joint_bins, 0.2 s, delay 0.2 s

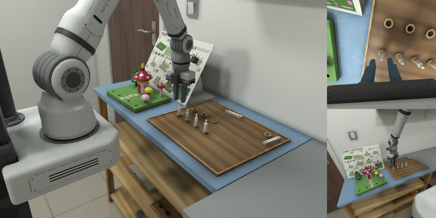R joints -10 35 115 0 30 -5, 532 86 890, 0 0 -100, 26 -96 0, 26. Torso joints 537. Base. Camera -125 -709 1342, 53 73 -44, 81 -58 1

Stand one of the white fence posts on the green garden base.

128 136 128 128 120 128 60 128 128 128 128
